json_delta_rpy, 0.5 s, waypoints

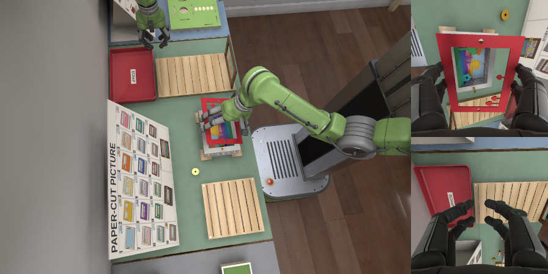R 677 -322 162, -1 0 -100, -100 -1 1, 19, tips 19 -17 147, 18 17 147, -18 17 147, -18 -18 147. L 479 11 122, 29 0 -96, 96 1 29, 124, tips 18 71 147, 18 -69 146, -18 -69 146, -18 70 146. Base. Camera 621 343 941, -9 -34 -94, -99 13 5

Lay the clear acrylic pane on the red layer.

{"right": {"position": {"x": 2.8, "y": -0.6, "z": -0.6}, "rotation": {"roll": -0.2, "pitch": -0.6, "yaw": 0.0}, "thumb": {"thumb_x": -0.5, "thumb_y": -0.2, "thumb_z": -0.1}, "index": {"index_x": 0.0, "index_y": -0.5, "index_z": 0.0}, "middle": {"middle_x": 0.0, "middle_y": -0.5, "middle_z": 0.0}, "ring": {"ring_x": 0.0, "ring_y": 0.1, "ring_z": -0.5}}, "left": {"position": {"x": 2.8, "y": 3.8, "z": -29.5}, "rotation": {"roll": -0.2, "pitch": 15.9, "yaw": -0.1}, "grip": 0.87, "thumb": {"thumb_x": 0.0, "thumb_y": -18.2, "thumb_z": 4.0}, "index": {"index_x": 0.0, "index_y": 32.3, "index_z": 4.3}, "middle": {"middle_x": 0.0, "middle_y": 31.3, "middle_z": 4.8}, "ring": {"ring_x": 0.0, "ring_y": -32.6, "ring_z": 4.8}}, "base": {"forward": 0.1, "left": 0.0, "turn_left": 0.0}}
